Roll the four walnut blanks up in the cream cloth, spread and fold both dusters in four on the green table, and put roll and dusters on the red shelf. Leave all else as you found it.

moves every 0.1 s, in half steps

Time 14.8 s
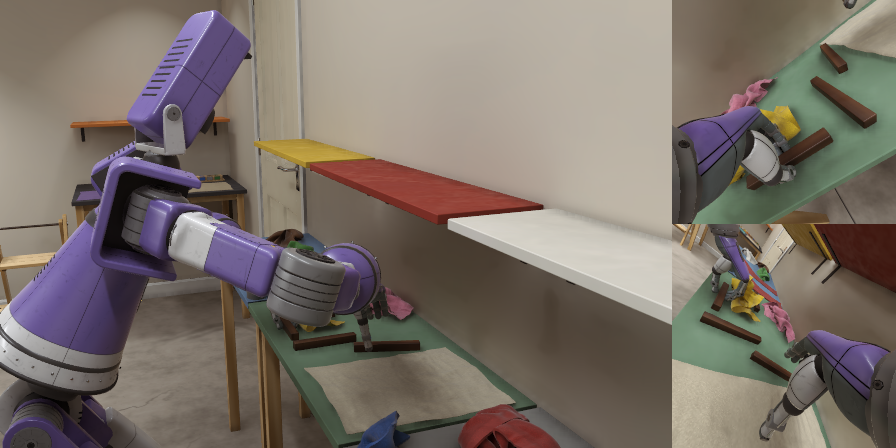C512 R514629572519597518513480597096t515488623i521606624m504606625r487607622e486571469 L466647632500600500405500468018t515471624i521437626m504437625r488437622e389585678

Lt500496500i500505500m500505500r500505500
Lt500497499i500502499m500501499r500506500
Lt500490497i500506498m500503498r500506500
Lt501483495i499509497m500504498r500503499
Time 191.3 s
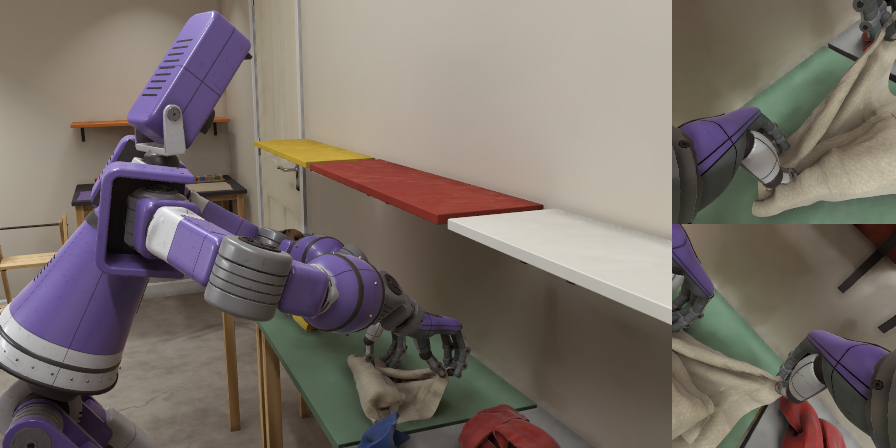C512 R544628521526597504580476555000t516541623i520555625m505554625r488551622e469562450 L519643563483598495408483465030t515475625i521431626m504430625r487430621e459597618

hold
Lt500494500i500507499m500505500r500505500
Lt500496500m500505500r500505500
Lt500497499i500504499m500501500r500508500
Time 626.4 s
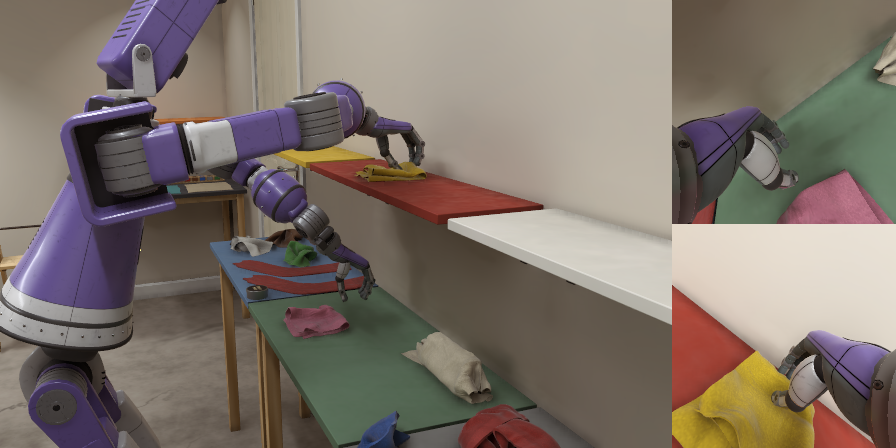C512 R538550630537592512584461539026t515526624i521567625m504567625r487563621e489518539 L508634646500600501404500471036t515479625i521427625m504428626r488427621e427547668

R504480501t500497500i500503500m500503500r500508500
R502476502t500495500i500505500m500505500
R500472500r500509500
R498468498
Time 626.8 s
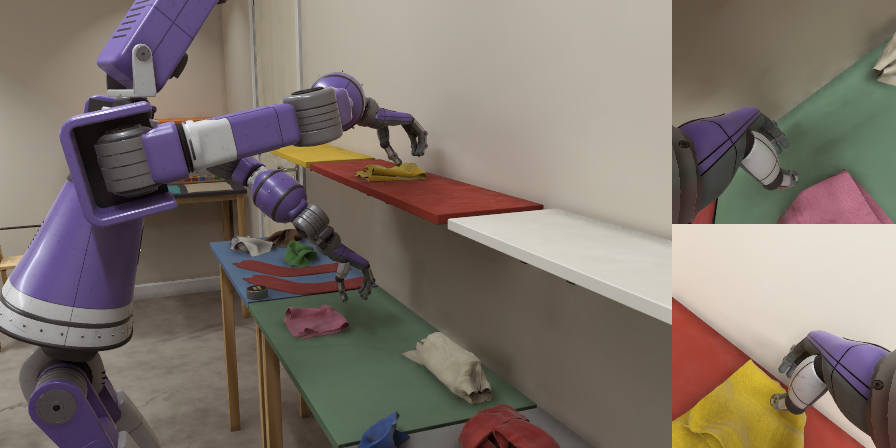C512 R539544630537592512584461539035t515522624i521572625m504572625r487572621e488516539 L508634646500600501404500471036t515479625i521427625m504428626r488427621e427547668

R496468497
R493468497
R489470494
R485472491
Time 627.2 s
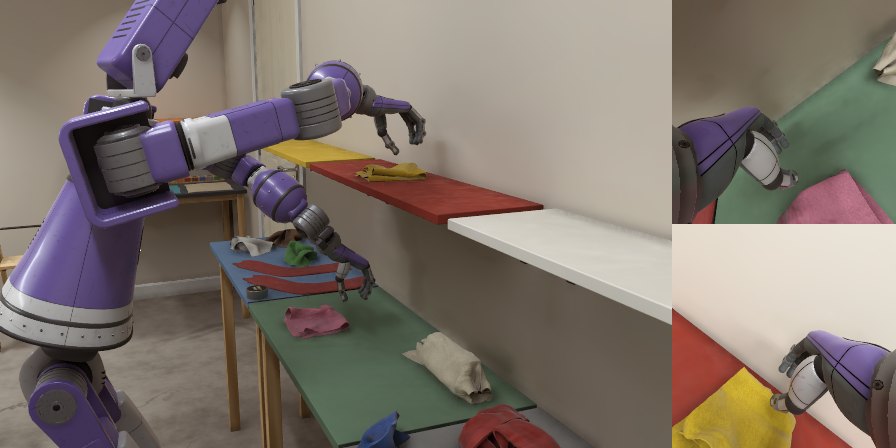C512 R537538629537592512584461539035t515522624i521572625m504572625r487573621e488513539 L508634646500600501404500471036t515479625i521427625m504428626r488427621e427547668

R482476486e501480486
R476480485e501480482
R478482486e501484482
R484486489
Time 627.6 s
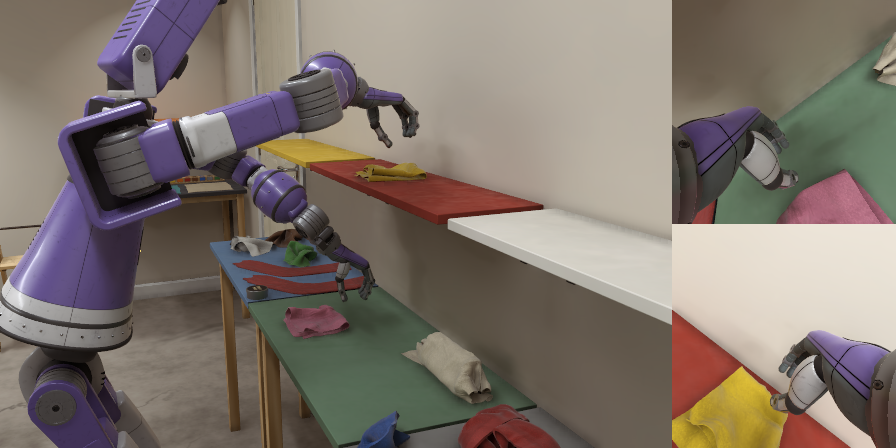C512 R533533626537592512584461539035t515522624i521572625m504572625r487573621e488509535 L508634646500600501404500471036t515479625i521427625m504428626r488427621e427547668

R489492494
hold
hold
R500500500
hold
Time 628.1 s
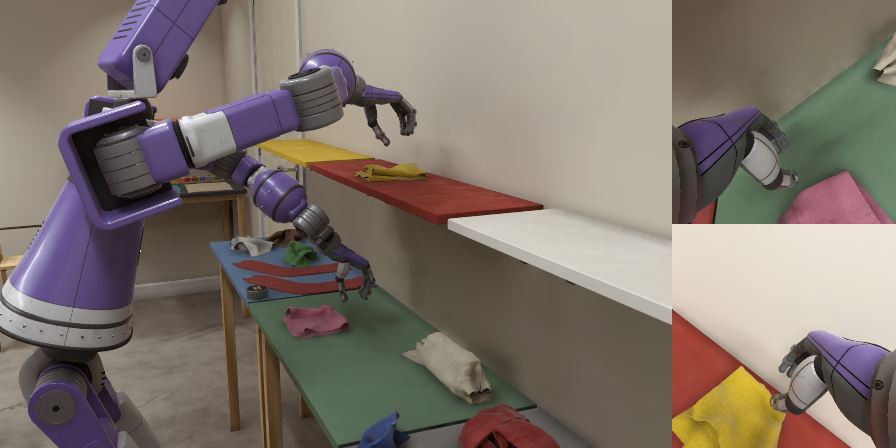C512 R532532625537592512584461539035t515522624i521572625m504572625r487573621e488509534 L508634646500600501404500471036t515479625i521427625m504428626r488427621e427547668

R493500497500498498500 Lt500505500i500495501m500495500r500495500
R479502490 L496500497m500494500
R461504482501498496500 L493500497i500496500
R442504475499496494500 L491500496
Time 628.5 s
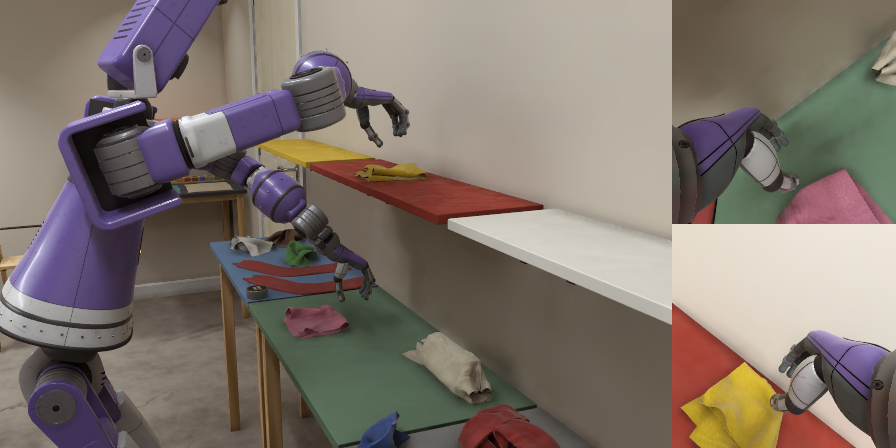C512 R528533623538591513583460540035t515522624i521572625m504572625r487573621e489509532 L507634645500600501404500471046t515483625i521423626m504422626r487422621e426547668

R430504471500496492500e505490464 L488500498
R428504470499496494500e502486470 L487498495500500502500
R431506469499496494500e501488476 L486500497
R433512467499496496500e502494478 L487502495498500502500
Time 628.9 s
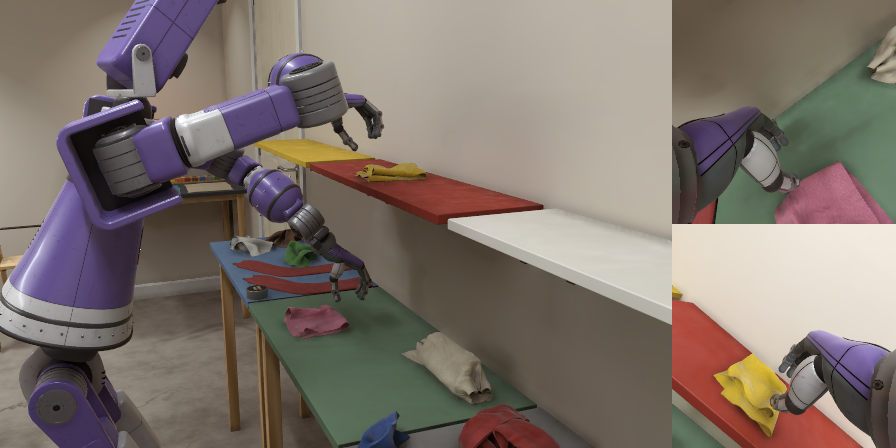C512 R513533617543589515579455542035t515521624i521572625m504572625r487573621e490506525 L505634645499600501404499471047t515484625i521422625m504422626r487422621e425547669

R437514468498496498500e501496484 L487500495
R441516466e501494482 L489500496500500502500
R444520465498498500500 L489500496
R449528466496498501500 L489502496500498502500
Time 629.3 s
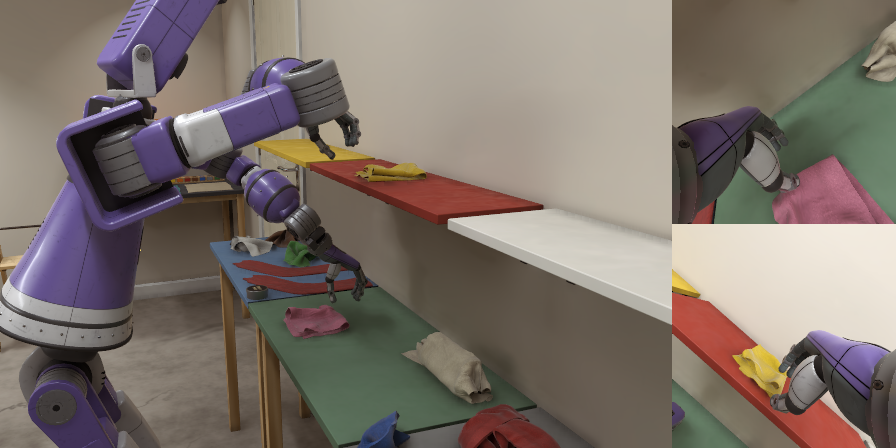C512 R499538608545588515577454545035t515521624i521572625m504572625r487573621e490506521 L502634643498600500404498471047t515484625i521422625m504422626r487422621e423547670

R454530465495496505500 L489500496
R458534464 L489502496
R464538463497498507500 L489502496500500502500
R473542460496498509500 L491504496
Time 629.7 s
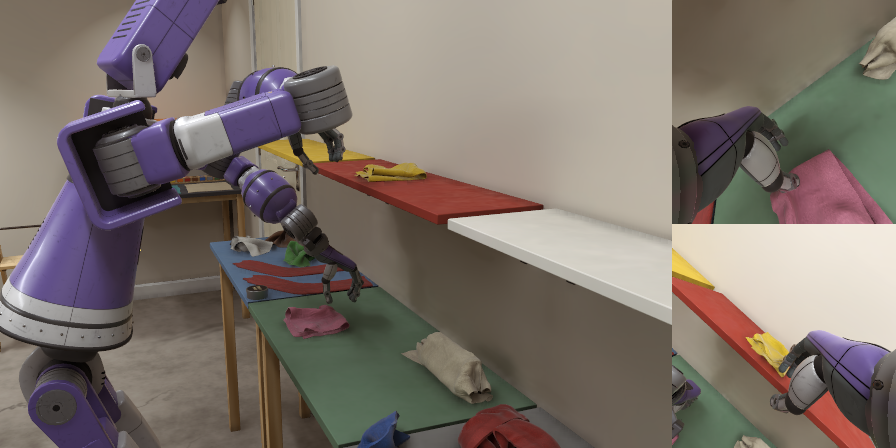C512 R490545601540590514577458547035t515521624i521572625m504572625r487573621e491508518 L499634643497600500405497470047t515484625i521422625m504422626r487422621e422547670

R485548459496498511500e506518469 L491504496
R496554457494500511500 L491506496
R504558456494500511500 L493506497500498500500
R511562453495500513500 L494508499
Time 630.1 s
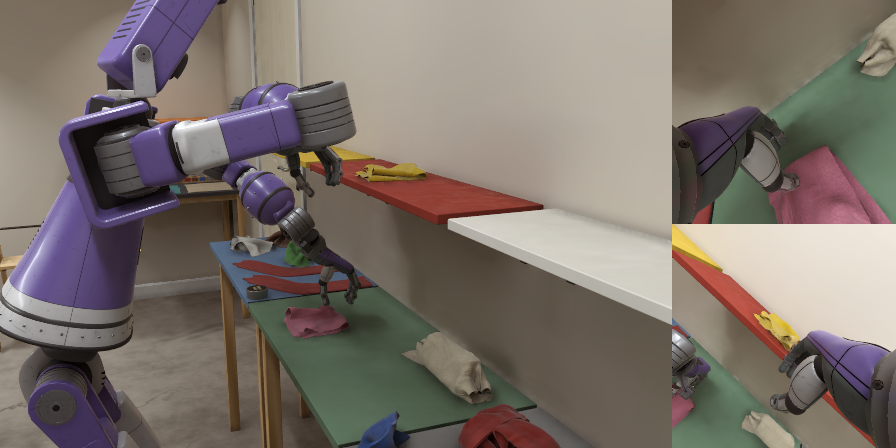C512 R489557591533594511580466549035t515521624i521572625m504572625r487573621e493514510 L498636642497600500405497469047t515484625i521422625m504422626r487422621e421548671

R518562450495502513500 L494508499
R518560450495502513500 L496508497
R518560450495502513500e496532436 L496510497
R520562447497504514500e490532433 L498512500
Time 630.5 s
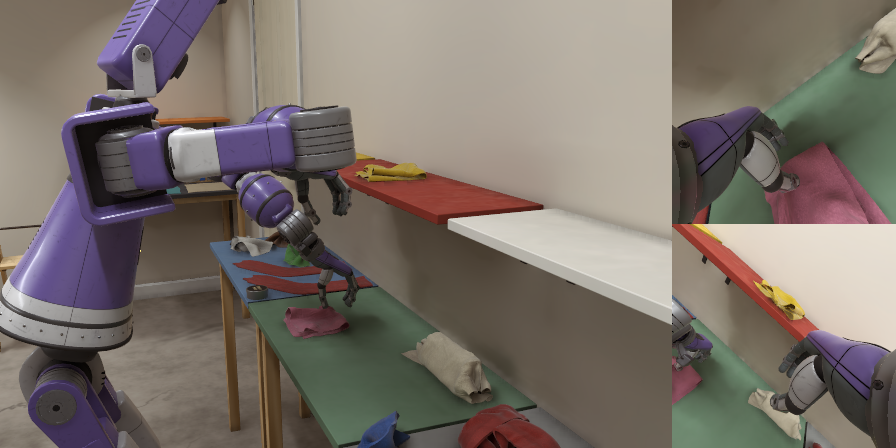C512 R493570580524597508584476549035t515521624i521572625m504572625r487573621e493522498 L497638642497600499405497469047t515484625i521422625m504422626r487422621e421549670

R523562445498504512500e486532432 L498512500
R523562443498504510500e482532432 L500512500
R523560443496504509500 L500512500
R523558443496504509500 L500512500e507500497
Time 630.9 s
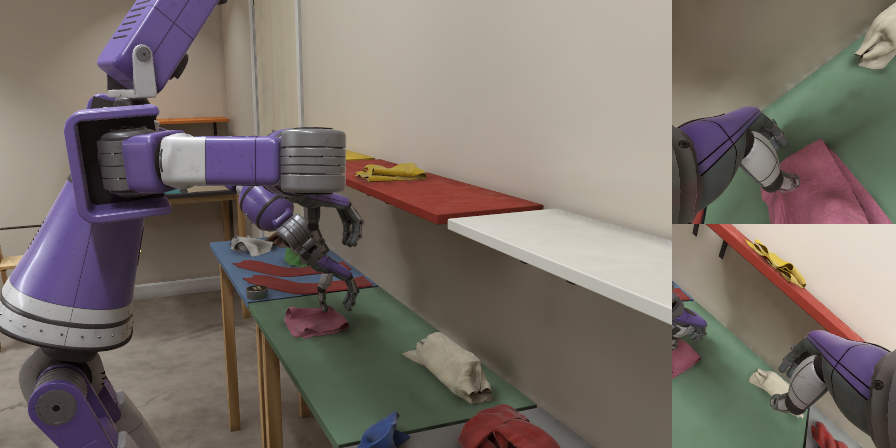C512 R497583569517598505587483547035t515521624i521572625m504572625r487573621e490529484 L497640642497600500405497469047t515484625i521422625m504422626r487422621e421550670

R523558445499504508500 L500512500
R525556446499504506500 L500512500
R526554448499504506500 L500512500
R526552450 L500512500
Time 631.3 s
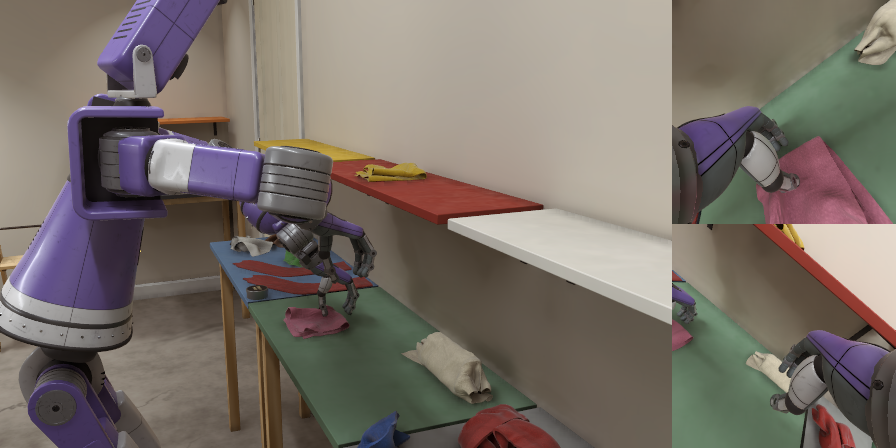C512 R502595557512599504589488544035t515521624i521572625m504572625r487573621e484535471 L497643642497600500405497469047t515484625i521422625m504422626r487422621e422551669

R525550454500502502500 L500512500
R525550456500502502500e474508465 L500512500
R527550454 L500512500
R527548454 L500510500
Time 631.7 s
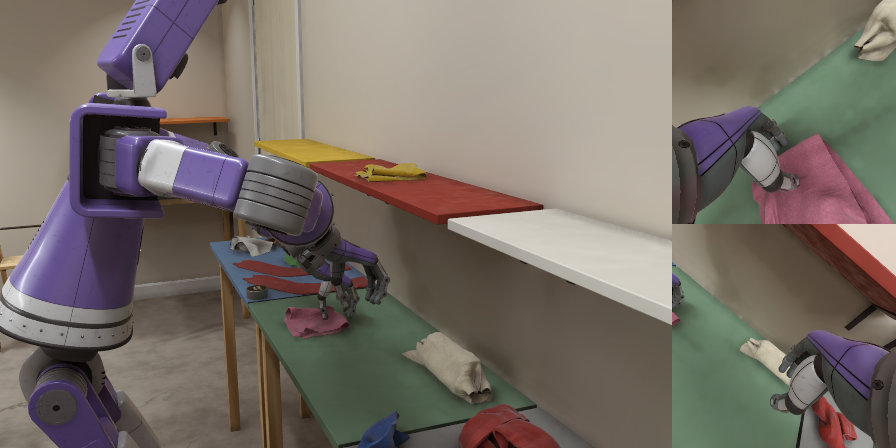C512 R508605548511599503589489544035t515521624i521572625m504572625r487573621e478537463 L497645642497600499405497469047t515484625i521422625m504422626r487422621e423553668

R525550454 L500512500
R527548454500502502500 L500512500
R524544460 L500510500
R518534469 L500508500
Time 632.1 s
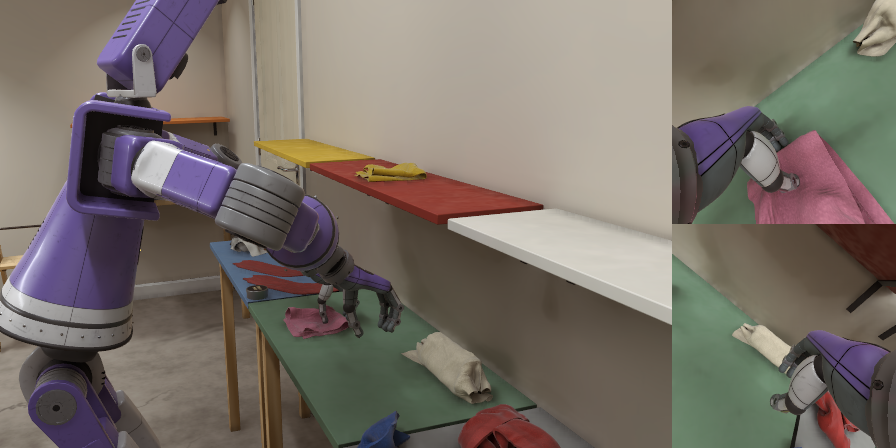C512 R513614540510599503590490543035t515521624i521572625m504572625r487573621e473540458 L497647642497600500405497469047t515484625i521422625m504422626r487422621e423554668

R512522480
hold
hold
hold
L498504500t500494500i500506500m500506500r500505500
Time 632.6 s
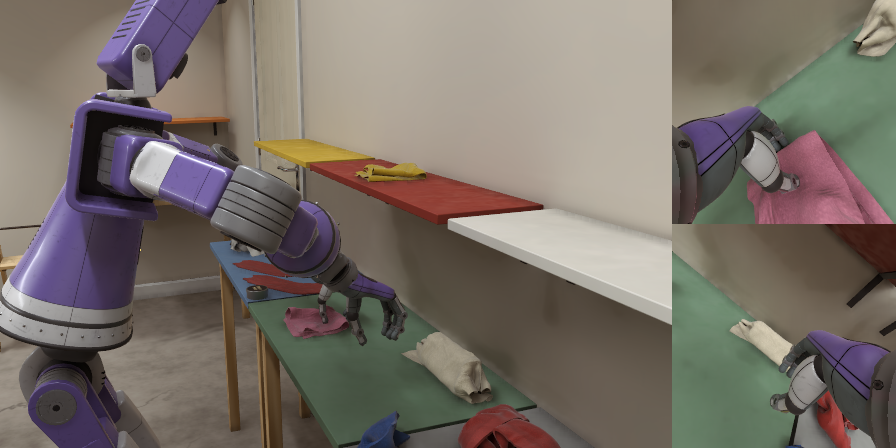C512 R514617537510599503590490543035t515521624i521572625m504572625r487573621e472541457 L497647642497600499405497469047t515484624i521422625m504422625r487422621e423554668

R500500500 L496504499i500510500m500511500r500510500
L494504499t500494500i500505500m500505500r500505500
L494506501t501494500i500505500m500505500r500505500
L492506499
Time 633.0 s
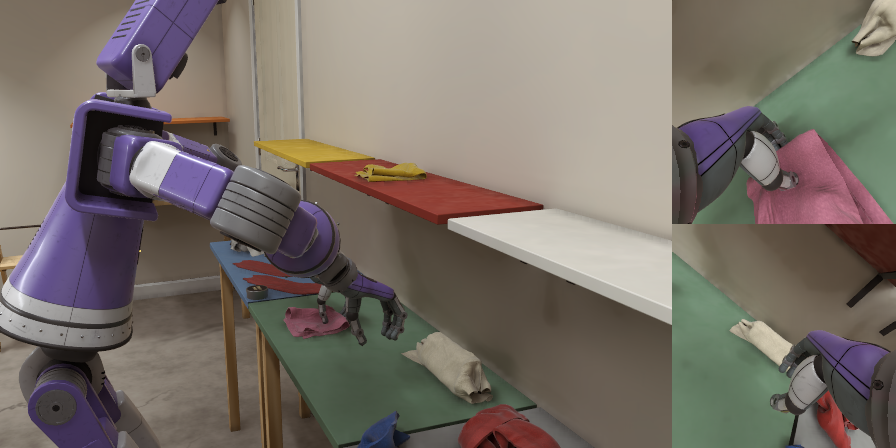C512 R514617537510599503590490543035t515521624i521572625m504572625r487573621e472541457 L496647641497600499405497469036t515481625i521430625m504430626r487430621e423554668

L492506499t500495500
L492506499500500498500t500495500
L492506499t501495499i500503499m500502499r500506500
Lt501490498i500507499m500504499r500507500
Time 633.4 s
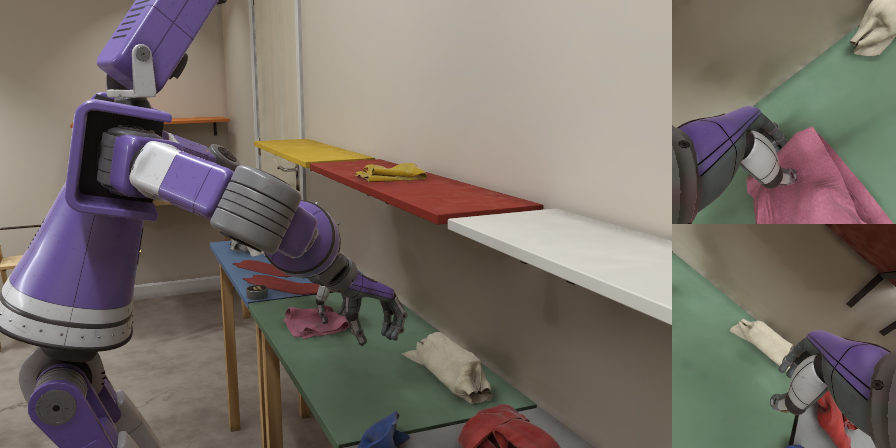C512 R514617537510599503590490543035t515521624i521572625m504572625r487573621e472541457 L495647641497600499405497470029t515476625i521433625m504432626r487432621e422555668

L494508499t501488497i500508498m500505498r500506500
L496506501t501490498m500504499r500503500
Lt501495499i500502500r500503500
Lt500500501i500499501m500501501
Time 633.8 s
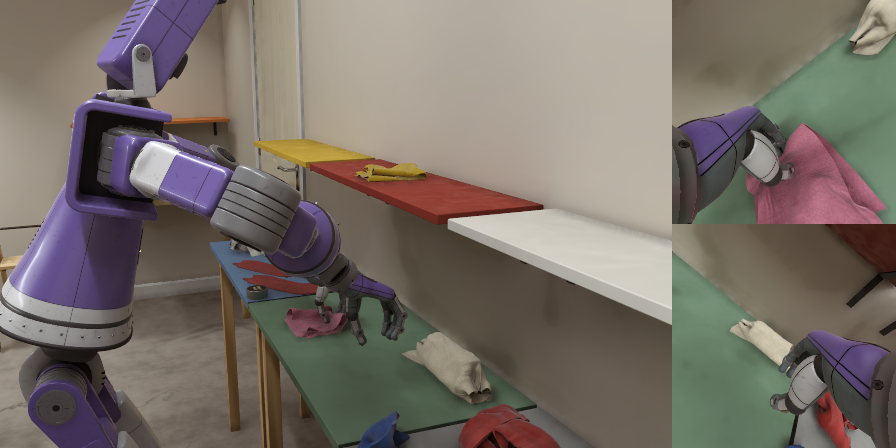C512 R514617537510599503590490543035t515521624i521572625m504572625r487573621e472541457 L494648641498600499405497470015t515468623i521440624m504437624r487440622e421555669

Lt500502501r500502500
Lr500502500
Lm500502500r500503500
Lt500500501i500501500
Lt501496499i500503499m500503499
Lt501491498i500506499m500504499
Lt501490497m500505499r500501500
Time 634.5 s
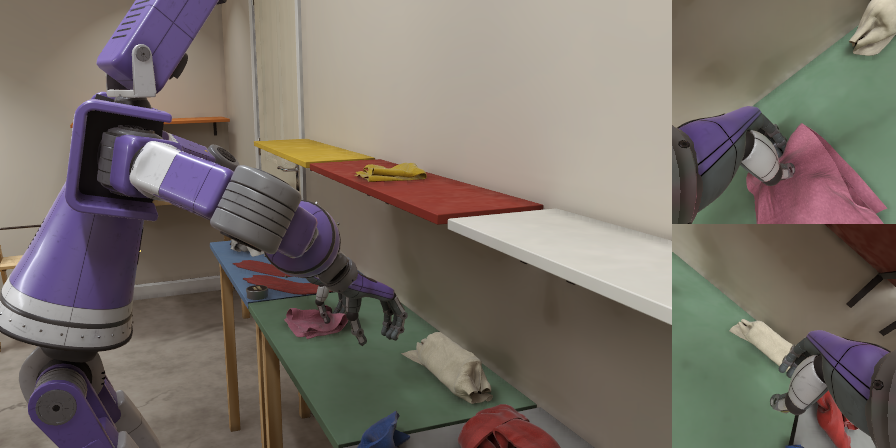C512 R514617537510599503590490543035t515521624i521572625m504572625r487573621e472541457 L494648641498600499405498470013t515468623i521441624m504438625r487443622e421555669

L498506500500500498500
Lt501493498i499503499m500503499r500502500
Lt501493498i499504499m500503499
hold
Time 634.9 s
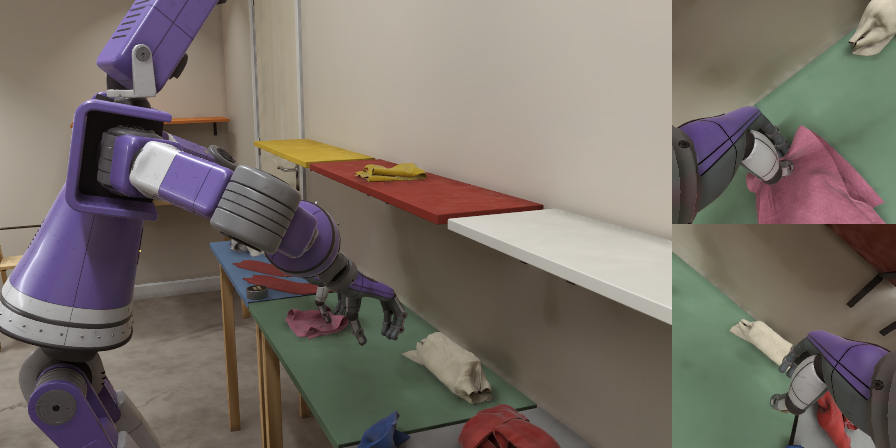C512 R514617537510599503590490543035t515521624i521572625m504572625r487573621e472541457 L494648640499600500405499470006t515464622i520444624m504441625r487445622e421555669

L498504502500500498500m500503499r500501500
Lt501493498m500503499r500501500
Li500504499
Lm500503499r500501500
hold
Lt501493498m500504499r500501500
hold
R502500500t500497500i500503500m500503500r500503500 Lr500501500
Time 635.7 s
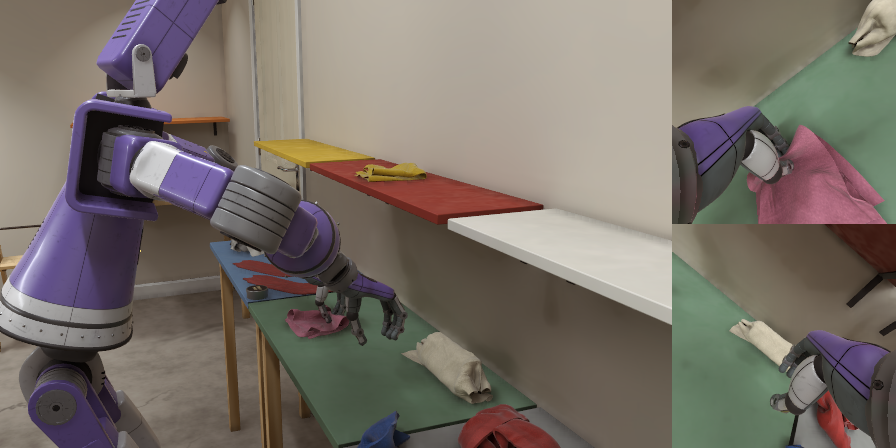C512 R514617537510599503590490543036t515521624i521572625m504572625r487573621e472541457 L494648641500600500405500470005t516463622i520445624m504443625r487446622e420555669

R508502500t500491500i500509500m500509500r500508500 L498504500t500492498i500504499r500501500
R519506497500500498500t500486500i500514500m500514500r500513500 L498500500
R531510496t500483500i500517500m500516500r501516500 L498498500i500505498r500501500
R540514495501502496500t500483500i500516500m500516500r501516500 L500494500m500504499
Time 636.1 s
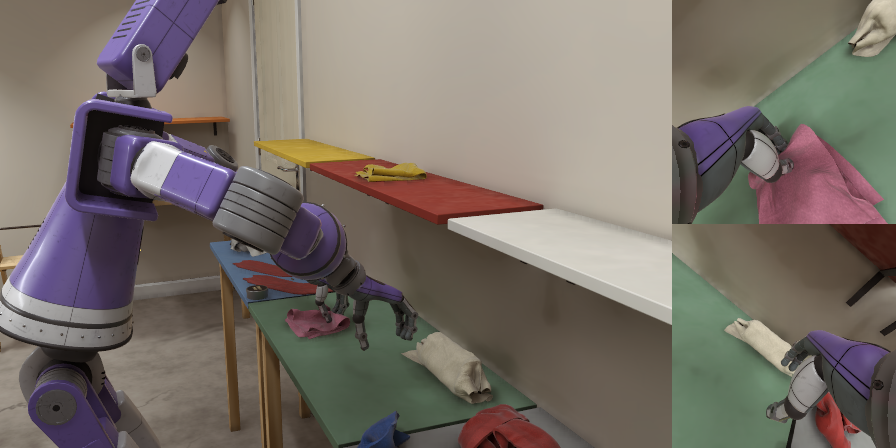C512 R519618536511599503590489543068t515505624i521589625m504589625r487589622e472541458 L494647640499600500405499470003t516461622i520445624m504443625r487447622e420555669

R543514496503502496500r500511500 L500492500t500493498r500501500
R543514496503502496500e512500512 L500490500500500498500r500501500
R545514496501500496500 L498488500r500501500
R545514498501500496500 L498486500m501503499
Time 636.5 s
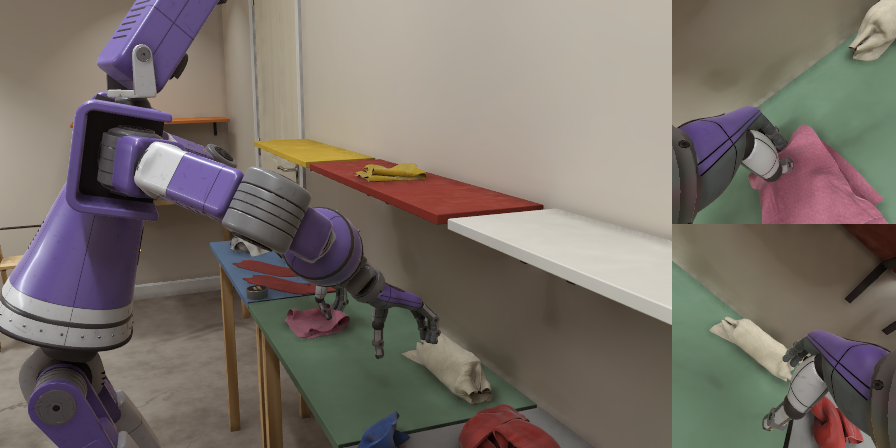C512 R529621536514599504590486542085t515497624i521596625m504596625r487597622e475542460 L493645640500600500405500470002t516461622i521444624m504444625r487448622e419554670

R547514499501502496500 L498484500t500493498i500506499
R549512501503502496500 L496484499
R551512501503502496500 L496482499r500501500
R552512504501502496500 L496480497500500498500t500492497i500507497m500504498r500502500
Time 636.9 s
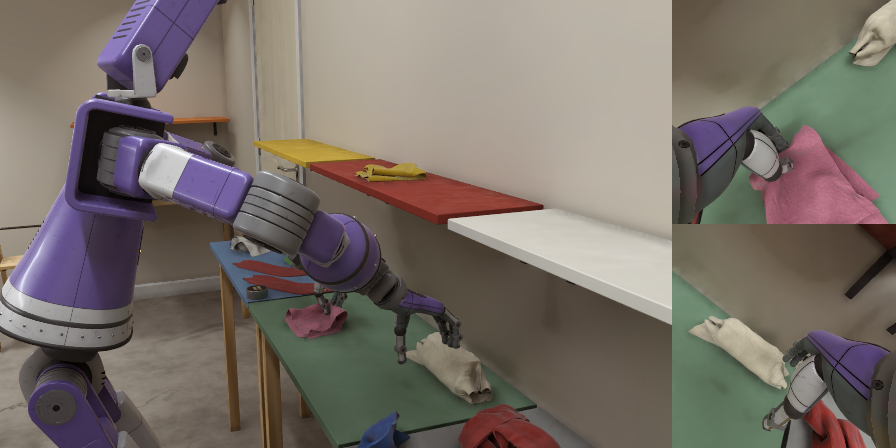C512 R538624536515599506590484541085t515497624i521596625m504596625r487597622e478544464 L493642640500600500405500470002t516462623i521445625m504444625r487448622e418553671

R552514504501504496500 L496478499t500491497e497484506
R552514506501502496500 L494476499
R554512506503502496500e520506532 L494476499
R552512506503502496500 L494478497500500500500
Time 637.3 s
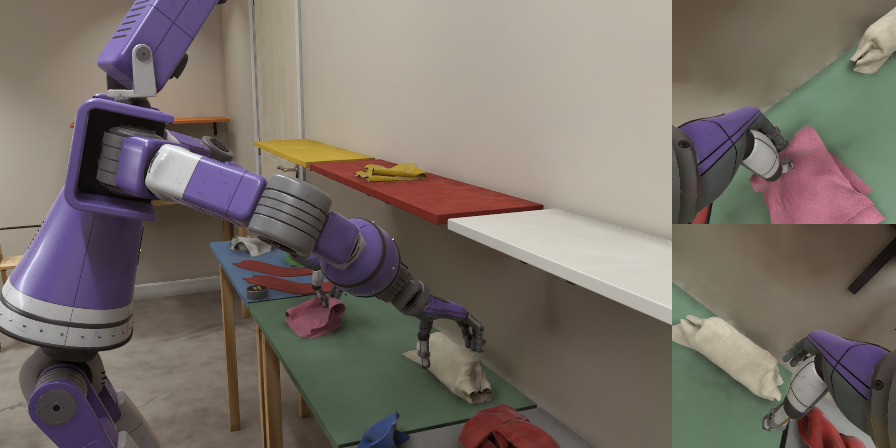C512 R550627537518598507590481539085t515497624i521596625m504597625r487597622e482546471 L492636640501600500405501470002t516461623i521445625m504444625r487450622e417549672

R544508504501502496500 L496480499i499507498
R530508504 L496484499
R516504503500502498500
hold
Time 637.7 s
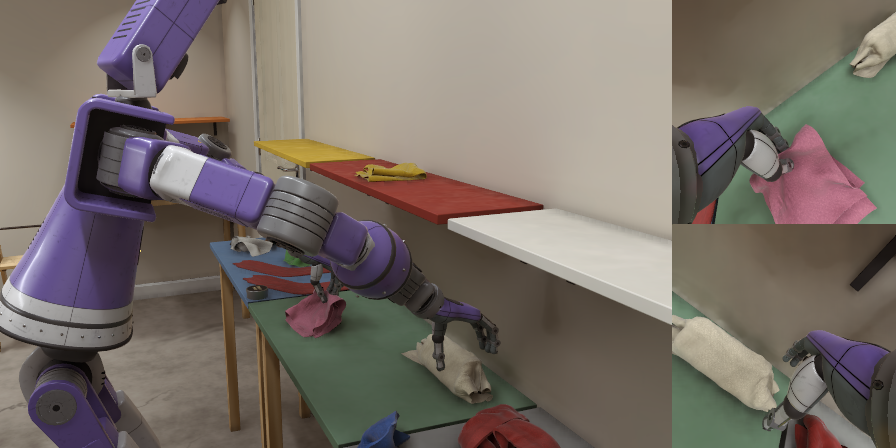C512 R556628538519598506590480538085t515497624i521596625m504597625r487597622e484547475 L491633640502600501405502470002t516462623i521445625m504445625r487450622e416548673

hold
hold
L496494499500500498500
L492484499
L486474497502502498500
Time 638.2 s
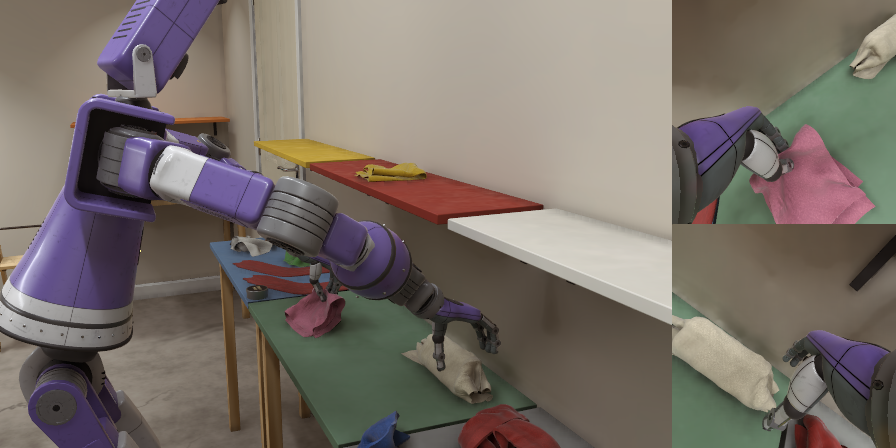C512 R556628538520598506590479537085t515497624i521596625m504597625r487597622e484547475 L490632639502600501405502470002t516462623i521445625m504445625r487450622e414548674

L482468497502502498500
L480466496500502498500
L482464497500502498500
L482464497500502498500
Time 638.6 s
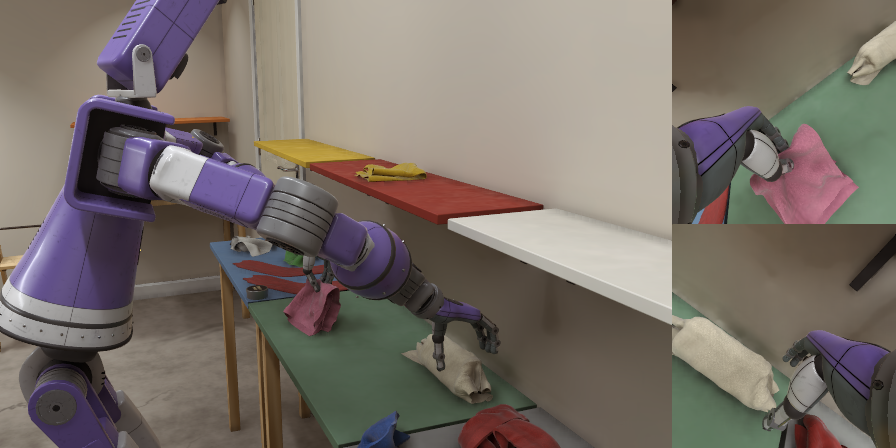C512 R556628538520598507590479537085t515497624i521596625m504597625r487597622e484547475 L487626639504600502404504471002t516462623i521445625m504445625r487450622e410545676

L480464496500500498500e480480508
L482466497501500496500e480480508
L482464499501502496500
L482466501
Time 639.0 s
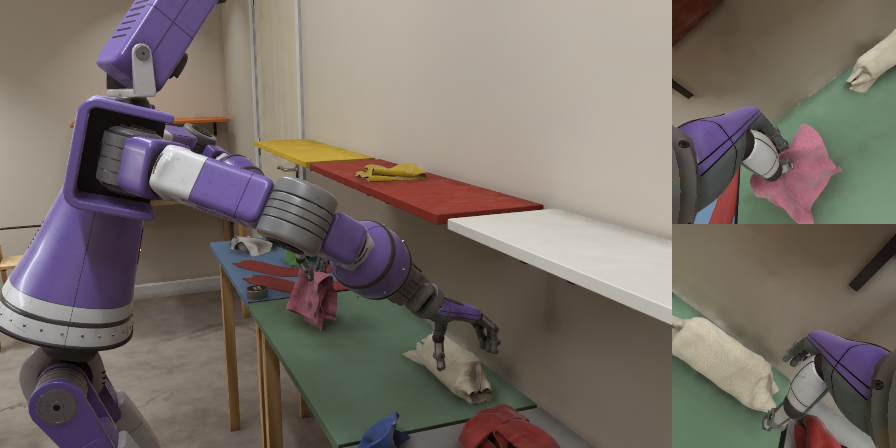C512 R556628538520598507590479537085t515497624i521596625m504597625r487597622e484547476 L483617638506600502404507472002t516462623i521445625m504445625r487450622e405541678

L484464501502502498500
L482464501502502498500
L484464501501502496500
L484464501501502496500
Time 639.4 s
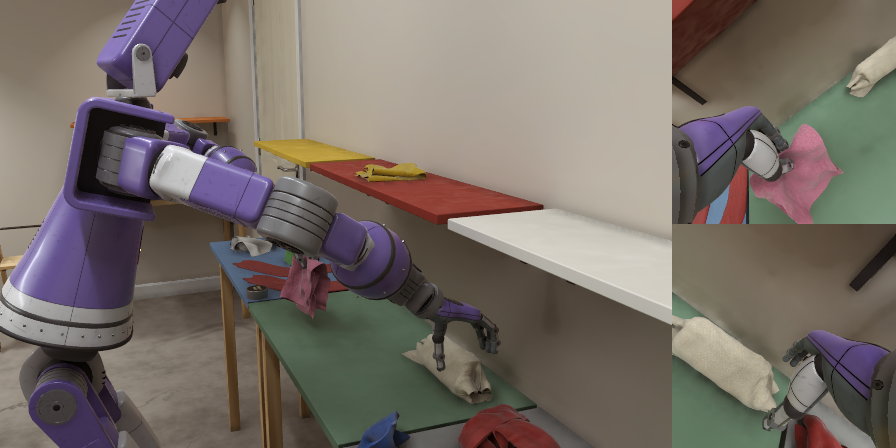C512 R556628538520598507590479537085t515497624i521596625m504597625r487597622e484547475 L479610638509600503404509473002t516462623i521445625m504445625r487450622e399538680

L484466501
L486470501500502498500
L489480502
L496490501500502500500
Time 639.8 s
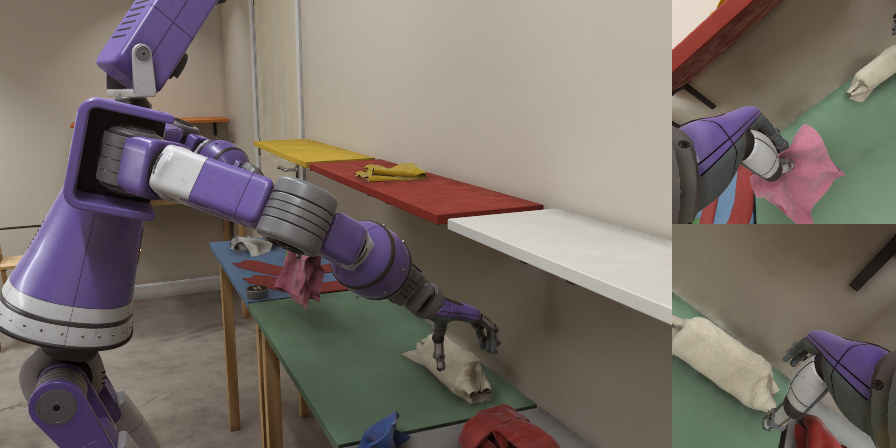C512 R556628538520598507590479537085t515497624i521596625m504597625r487597622e484547475 L476604639510599503404511474002t516462623i521445625m504445625r487450622e394536680

hold
hold
hold
hold
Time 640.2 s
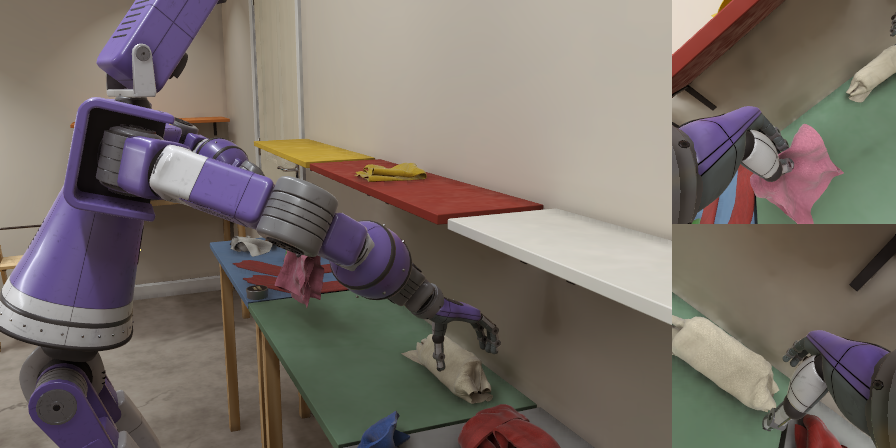C512 R556628538520598506590479537085t515497624i521596625m504597625r487597622e484547475 L476603639510599503404511475002t516462623i521445625m504445625r487450622e394536681

hold
hold
hold
hold
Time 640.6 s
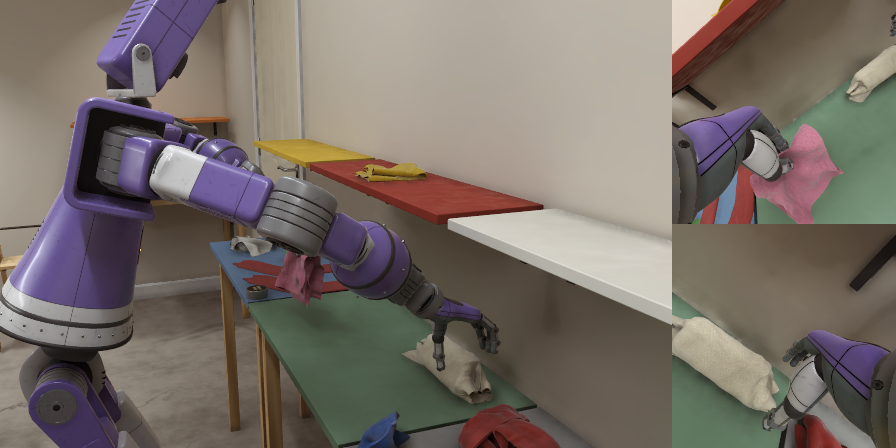C512 R556628538520598506590479537085t515497624i521596625m504597625r487597622e484547475 L476603639510599503404511475002t516462623i521445625m504445625r487450622e394536681

L498486502502500498500
L493472505503502496500
L490454510503504496500
L487444514501506494500
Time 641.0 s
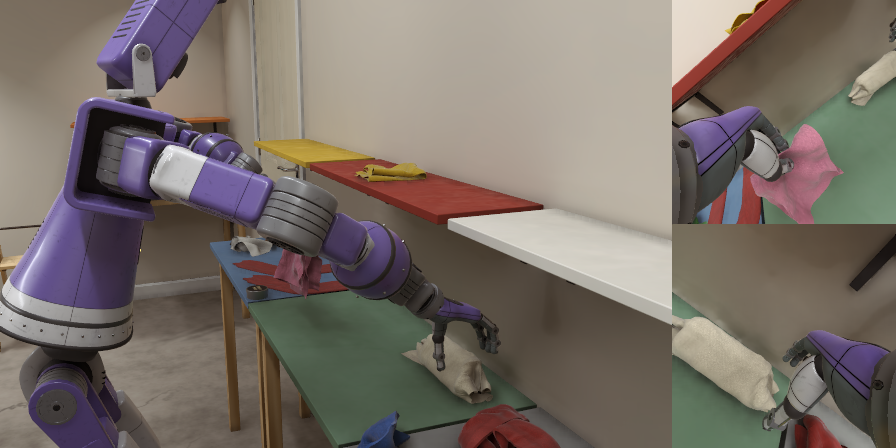C512 R556628538520598507590479537085t515497624i521596625m504597625r487597622e484547475 L475596640512599505404513477002t516462623i521445625m504445625r487450622e390534681

L487438514503506493500
L487438514503506493500
L487438516503504494500
L489438516503504493500
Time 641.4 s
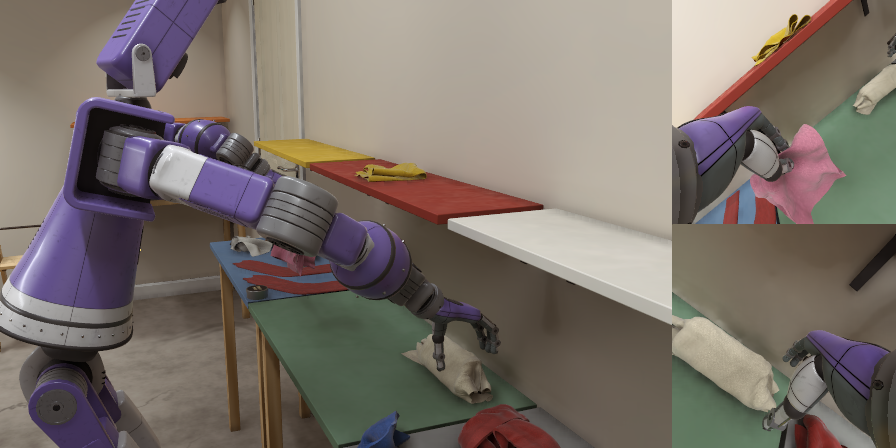C512 R556628538520598507590479537085t515497624i521596625m504597625r487597622e484547475 L472583643518598507404519481002t516462623i521445625m504445625r487450622e380531681

L488436518503506493500
L490436519504506491500
L490440519504506491500
L490440519504504491500
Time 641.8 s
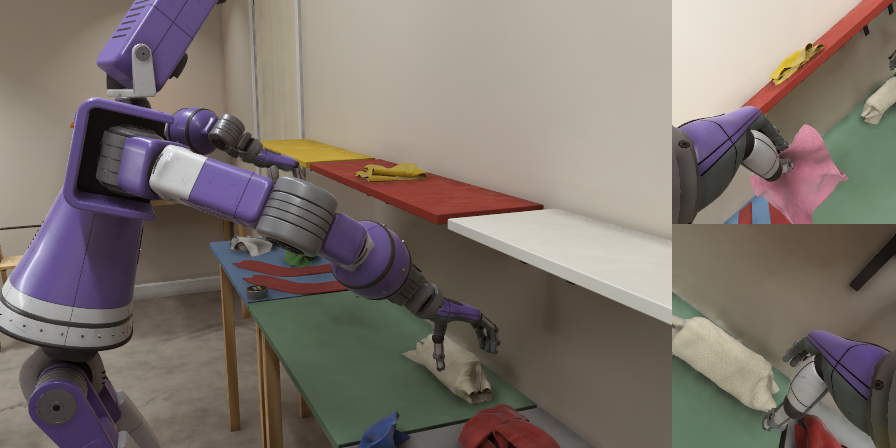C512 R556628538520598507590479537085t515497624i521596625m504597625r487597622e484547475 L470570647525597509404526486002t516461623i521445625m504445625r487450622e371530680

L492438519506504491500
L492440519506504489500
L494440521505504487500
L496442522505502485500
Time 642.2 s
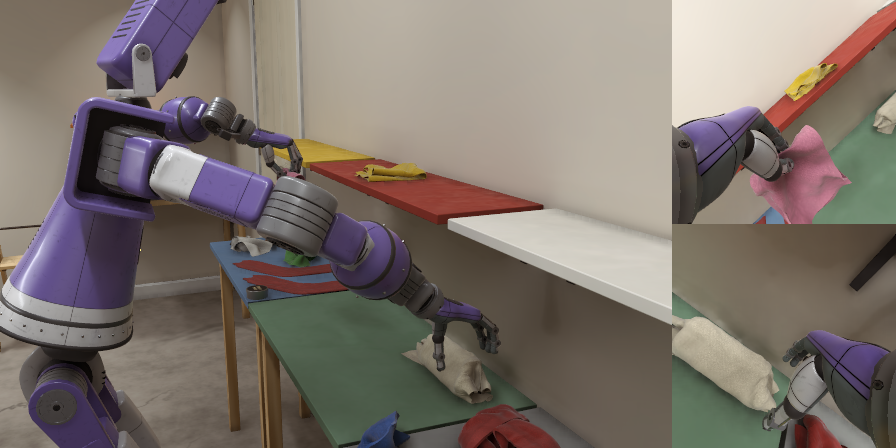C512 R556628538520598507590479537085t515497624i521596625m504597625r487597622e484547475 L469556652533594511407535490002t516461623i521445625m504445625r487450622e364530678

L500442522505498483500e481508494
L504444521506496481500e485508495
L505454517503496482500e488508498
L504466511503498486500
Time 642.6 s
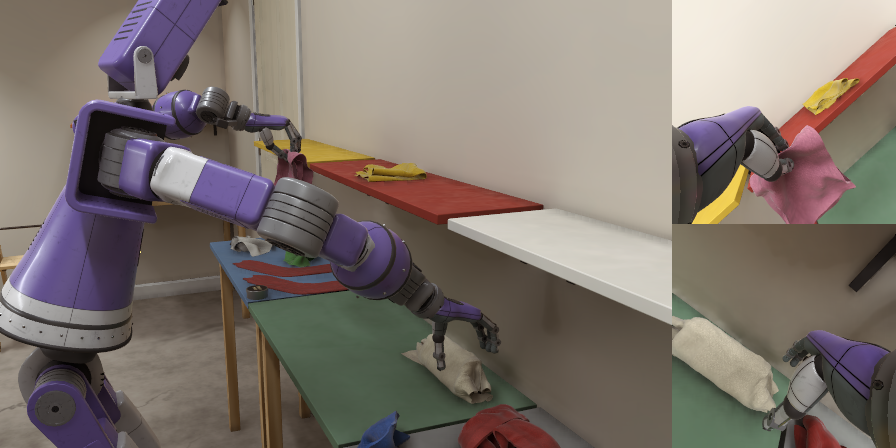C512 R556628538520598506590479537085t515497624i521596625m504597625r487597622e484548475 L470546656545588515412546489002t516461623i521445625m504445625r487450622e360531677

L501486506
hold
hold
hold
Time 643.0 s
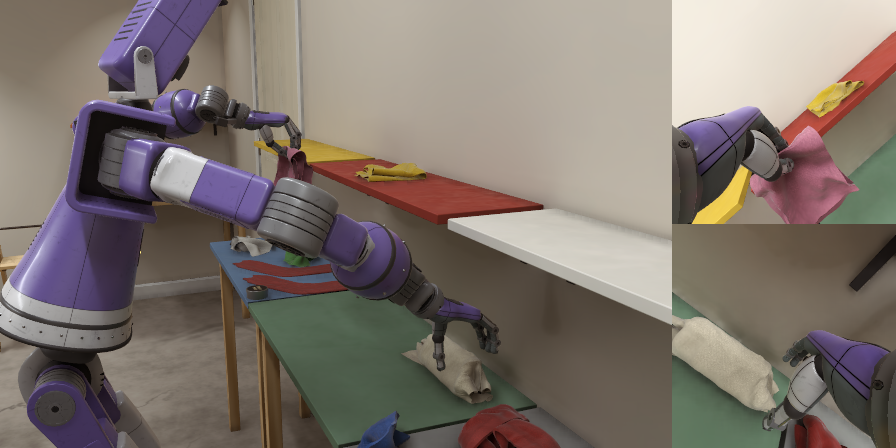C512 R556628538520598506590479537085t515497624i521596625m504597625r487597622e484548475 L470544656546587516413548489002t516461623i521445625m504445625r487450622e360532677

hold
R500500500
hold
hold
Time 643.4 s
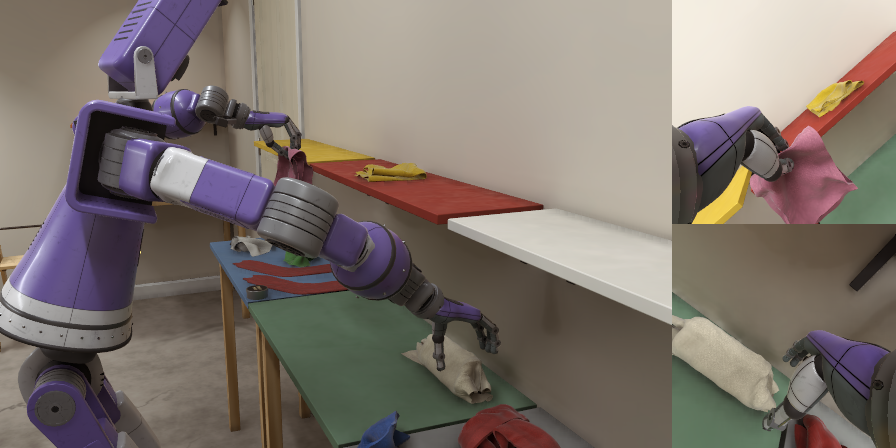C512 R556628538520598506590479537085t515497624i521596625m504597625r487597622e484548475 L470544656546587516413548489002t516461623i521445625m504445625r487450622e360532677

hold
hold
hold
hold
